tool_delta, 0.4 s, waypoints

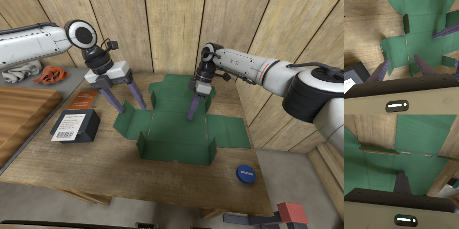R 76 465 388, -23 93 -28, -5 -30 -95, 0. L -152 382 362, 28 96 -3, 96 -28 -10, 88. Base. Camera 482, 0 76 65, 100 0 0

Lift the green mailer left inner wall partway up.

R501497514500500499500 L502427517489500501500 B500500500
